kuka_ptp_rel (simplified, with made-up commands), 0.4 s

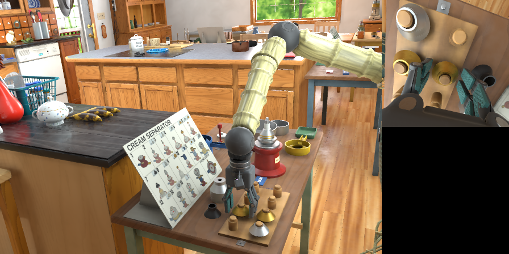R joints 113 -9 60 96 -67 -57 0, 565 301 37, 1 0 -100, 100 4 1, 66. Torso joints 528. Base. Camera 206 1205 668, 47 -82 -34, -88 -48 -7

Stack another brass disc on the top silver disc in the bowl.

PTP_REL {A1 0.04, A2 0.00, A3 -0.01, A4 0.07, A5 0.03, A6 0.04, A7 0.06}
GRIP(50.5)
